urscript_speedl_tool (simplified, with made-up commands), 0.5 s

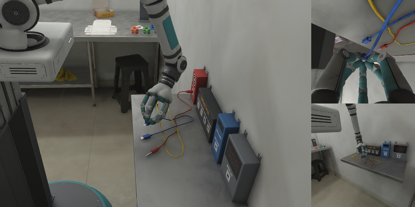R 1 639 845, -41 67 -62, 22 -58 -78, 7, tips 0 -17 145, 17 4 144, 6 9 142, -5 6 141, -7 -5 141. Camera 1511, 2 55 83, 100 -4 0

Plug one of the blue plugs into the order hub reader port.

speedl(in_tool([0.030, 0.046, -0.043, -0.32, 0.38, -0.53]), a=5)
rq_move(255)
set_thumb([0.000, 0.000, 0.000])
set_index([-0.002, -0.002, -0.001])
set_middle([0.000, 0.000, 0.000])
set_ring([0.000, 0.000, 0.000])
set_little([0.000, 0.000, 0.000])
